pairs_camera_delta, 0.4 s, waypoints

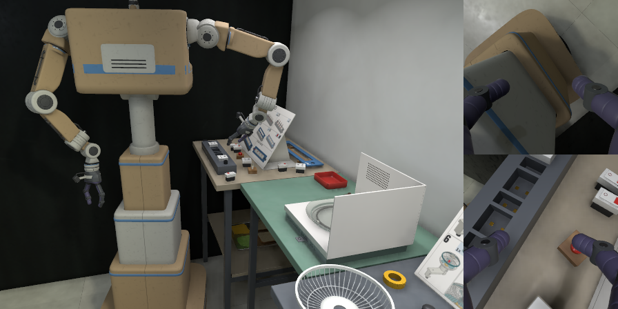R 15 -63 1637, -47 53 71, 73 -22 65, 58, tips 0 -37 146, 0 37 146. L -608 214 1455, 1 99 17, -85 -8 52, 58, tips 0 38 146, 0 -37 147. Base. Camera 1454, 1 -94 -34

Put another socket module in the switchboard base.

R: position x=+49 y=+35 z=-45 rotation rx=+3.9 ry=+23.6 rz=+10.7 grip=+1 thumb thumb_x=+0 thumb_y=+0 thumb_z=+0 index index_x=+0 index_y=+0 index_z=+0 | L: grip=+1 thumb thumb_x=+0 thumb_y=+1 thumb_z=+0 index index_x=+0 index_y=-1 index_z=+0 | base forward=+0 left=+0 turn_left=+0.0
